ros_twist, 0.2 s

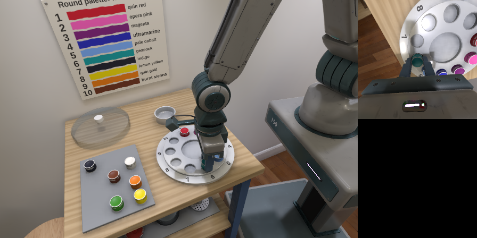R 426 48 860, 1 1 -100, 0 -100 -1, 29. Base. Camera 531 412 1317, -8 -78 -63, -99 15 -6

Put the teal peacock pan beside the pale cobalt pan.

twist: {linear: {x: -0.001, y: -0.002, z: -0.028}, angular: {x: 0.00, y: 0.00, z: 0.00}}
gripper: {position: 0.040}
cmd_vel: {linear: {x: 0.000, y: 0.000}, angular: {z: 0.00}}
